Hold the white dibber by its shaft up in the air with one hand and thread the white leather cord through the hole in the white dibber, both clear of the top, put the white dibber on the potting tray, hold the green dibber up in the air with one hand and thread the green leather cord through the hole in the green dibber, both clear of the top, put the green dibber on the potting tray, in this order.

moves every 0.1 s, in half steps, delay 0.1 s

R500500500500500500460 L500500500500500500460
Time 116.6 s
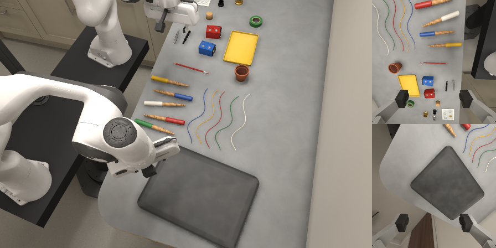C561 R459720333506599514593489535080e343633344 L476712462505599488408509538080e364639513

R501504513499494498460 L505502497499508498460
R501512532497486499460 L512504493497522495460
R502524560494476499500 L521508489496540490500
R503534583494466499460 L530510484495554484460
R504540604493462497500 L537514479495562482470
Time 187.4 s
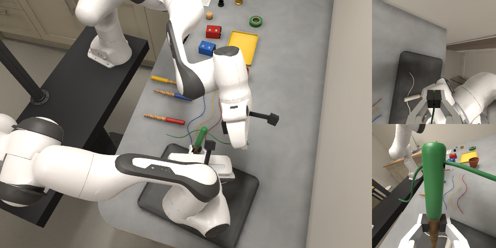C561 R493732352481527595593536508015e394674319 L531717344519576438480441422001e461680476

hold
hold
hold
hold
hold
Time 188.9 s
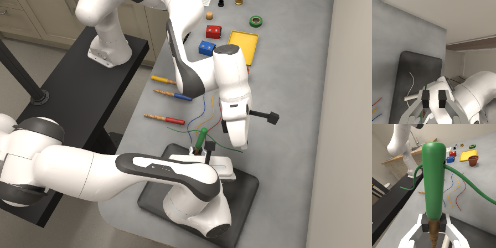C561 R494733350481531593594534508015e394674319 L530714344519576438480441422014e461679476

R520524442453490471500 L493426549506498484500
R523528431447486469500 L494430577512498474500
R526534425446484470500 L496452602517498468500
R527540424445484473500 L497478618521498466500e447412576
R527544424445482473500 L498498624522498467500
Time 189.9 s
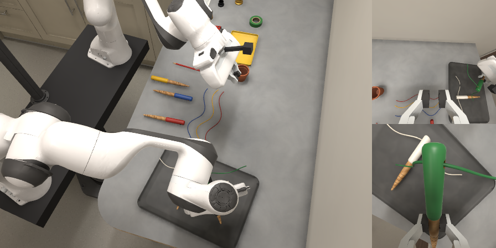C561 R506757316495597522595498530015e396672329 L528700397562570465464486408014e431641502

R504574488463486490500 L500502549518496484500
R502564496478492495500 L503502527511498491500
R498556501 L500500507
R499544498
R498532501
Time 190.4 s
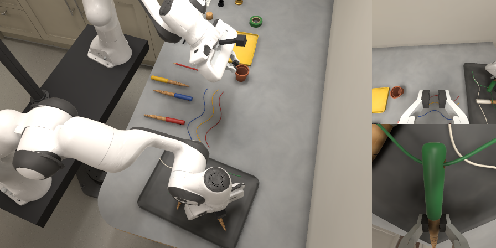C561 R507775313499600500592501539015e399676335 L528700406570567474465500406014e421637501

R500520500
R500516500
R500512500 L500500500
R498510501
R500506500
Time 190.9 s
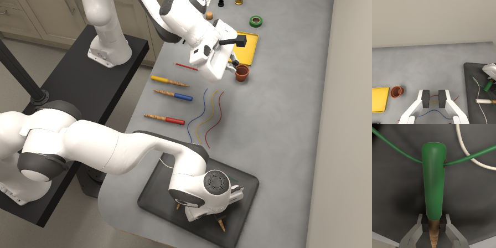C561 R507780314500600500592500539015e401678335 L528700406570567474465500406014e421637501

R500504500500500500517
hold
hold
hold
hold
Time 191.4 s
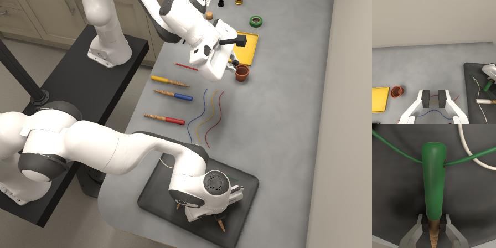C561 R507780314500600500592500539019e401679335 L528700406570567474465500406014e421637501

hold
hold
hold
hold
hold
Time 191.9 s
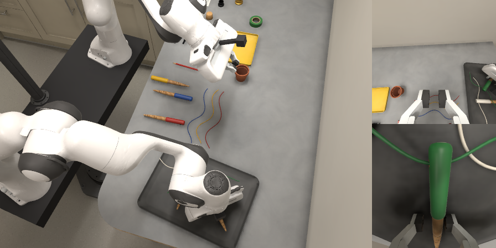C561 R507780314500600500592500539032e401679335 L528700406570567474465500406014e421637501

hold
R500484500
R500464500
R496442500
R488432503
R479420504
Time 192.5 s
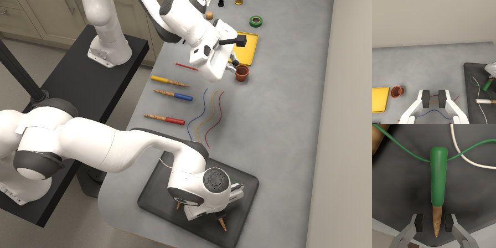C561 R507773314500600500592500539032e399675336 L528700406570567474465500406014e421637501

R469416508
R465426508
R465442508
R471460506
R480470506
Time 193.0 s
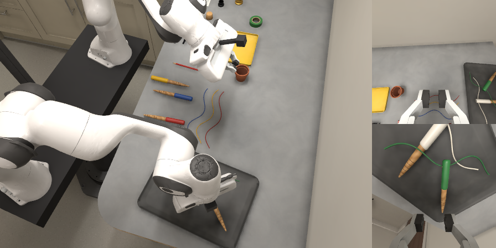C561 R499753315500600500592500539032e389660337 L528700406570567474465500406014e421637501

R490486504
R497496499
hold
hold
hold
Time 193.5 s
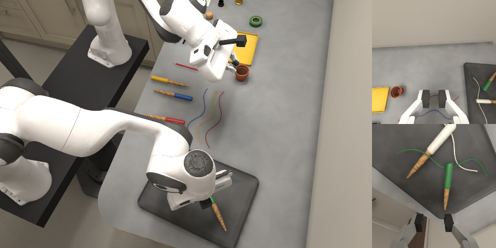C561 R496749315500600500592500539032e386656338 L528700406570567474465500406014e421637501

hold
hold
hold
hold
hold
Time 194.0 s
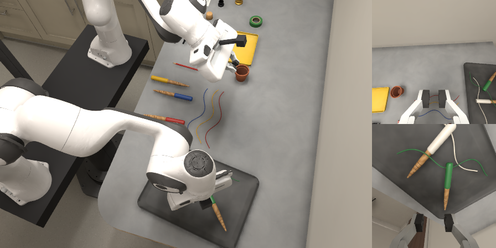C561 R496749316500600500592500539032e386657338 L528700406570567474465500406014e421637501

hold
hold
hold
hold
hold
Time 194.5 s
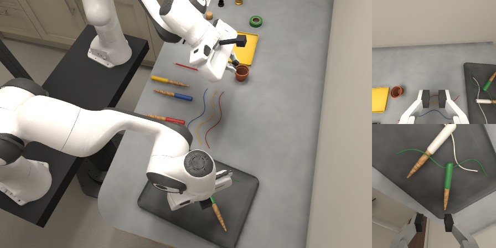C561 R496749316500600500592500539032e386657338 L528700406570567474465500406014e421637501

done
